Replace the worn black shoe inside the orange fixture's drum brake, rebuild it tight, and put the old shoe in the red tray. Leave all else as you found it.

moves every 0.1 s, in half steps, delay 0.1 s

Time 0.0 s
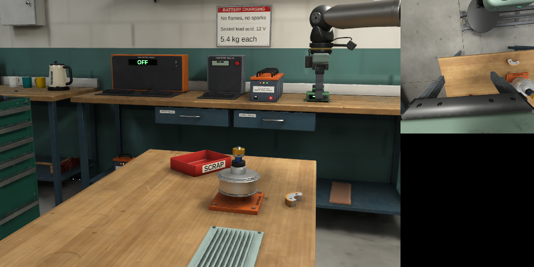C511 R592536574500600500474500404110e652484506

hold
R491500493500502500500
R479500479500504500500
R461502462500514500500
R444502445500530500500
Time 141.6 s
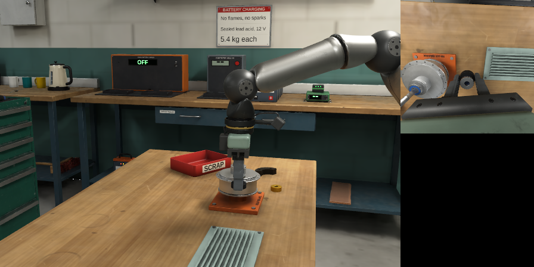C511 R523576485500600500486500401035e610501502

R504422563
R505432574
R504446578
R505464576
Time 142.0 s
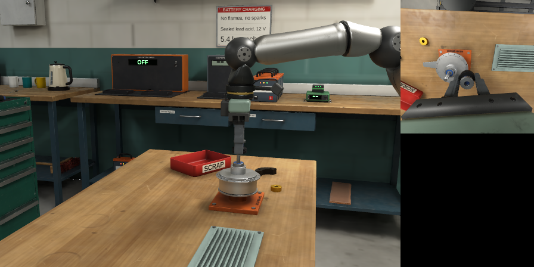C511 R524559500500600500486500401035e614498506

R503490559
R502512541e503504521
R501526518
R501528506
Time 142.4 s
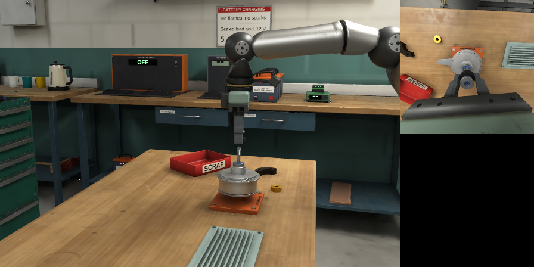C511 R525558512500600500486500401035e616498510

R500518500
hold
hold
hold
hold
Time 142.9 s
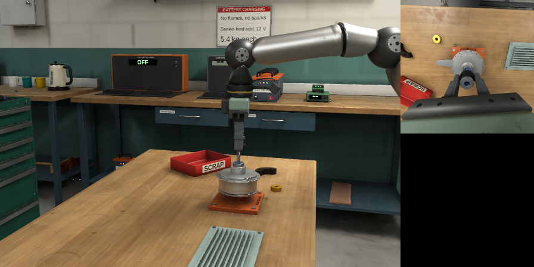C511 R525562512500600500486500401035e616499511

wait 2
R498500498
hold
R500502500
R500504500
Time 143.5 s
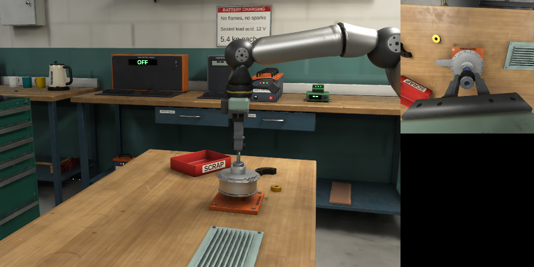C511 R525562512500600500486500401035e615499511

R500506500
R500506500
R500506500
R500510500
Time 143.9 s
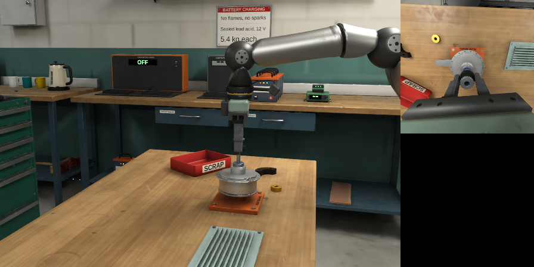C511 R525563512500600500486500401035e615499511

R500512500
R500512500
R500510500
R500510500
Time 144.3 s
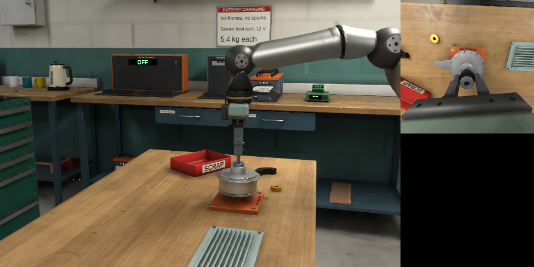C511 R525566512500600500486500401035e615499511

R500510500
R500512500
R500512500
R500510500
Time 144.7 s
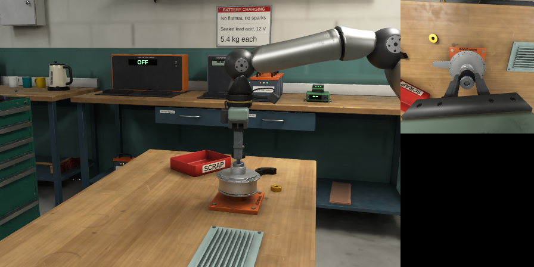C511 R525568512500600500486500401035e615499511

R500510500
R500512500
R500512500
R500510500
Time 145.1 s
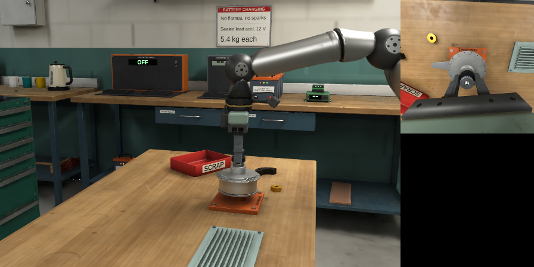C511 R525571512500600500486500401035e615499512

R500510500
R500510500
R500508500
R500504500
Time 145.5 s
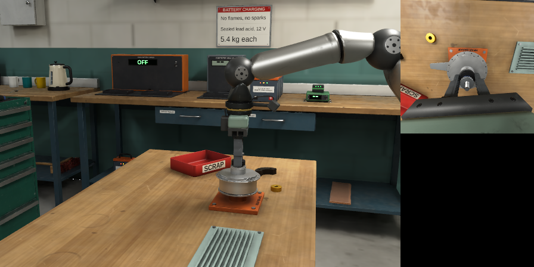C511 R525573512500600500486500401035e614500512

hold
hold
R500500500500500500513
hold
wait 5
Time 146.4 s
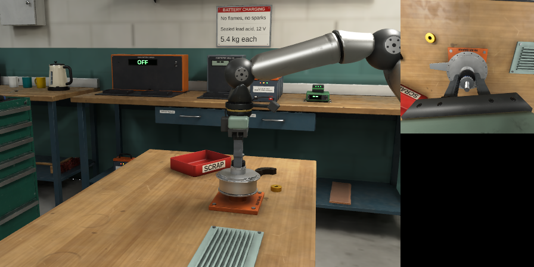C511 R525573512500600500486500401047e614500512

hold
R500498500
R500488500
R500476500
R500460500
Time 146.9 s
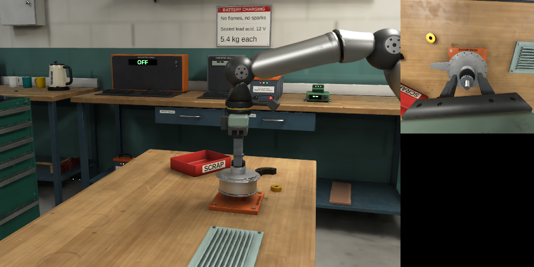C511 R525571512500600500486500401048e614499512

R502448500500498500500
R507442507500494500500
R516448515500486500496
R534478528500474500500
